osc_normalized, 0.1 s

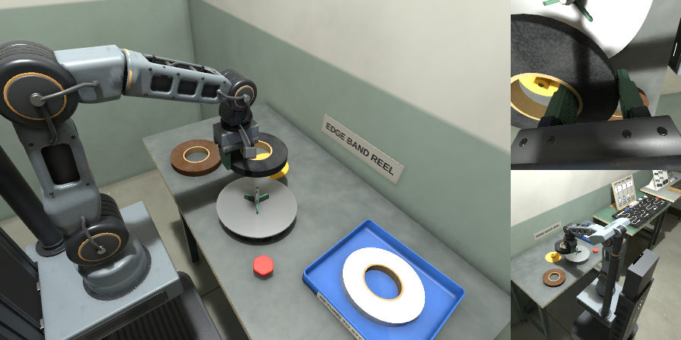R 410 7 957, -1 1 -100, -100 5 1, 49. Base. Camera 136 -482 1421, 42 62 -67, 84 -55 2

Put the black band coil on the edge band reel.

[-0.072, -0.122, -0.007, 0.000, 0.000, 0.000, 0.16, 0.000, 0.000, 0.000]
